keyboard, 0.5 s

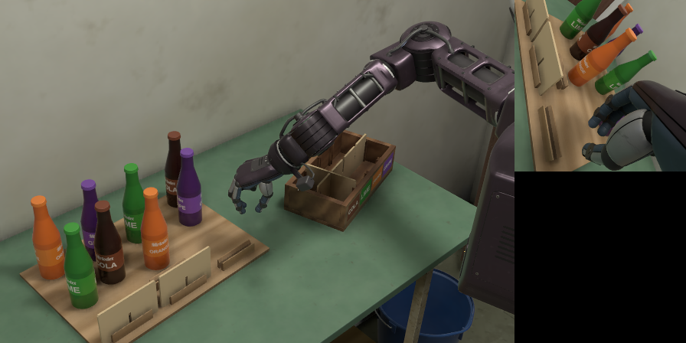R -2 791 1006, -5 99 12, -100 -5 6, 16, tips 12 25 104, 20 54 105, 5 53 105, -8 34 55, -18 33 50. Base. Camera 915, 1 58 82, 100 -1 0

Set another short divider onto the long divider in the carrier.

> a49 s49 i2 e20
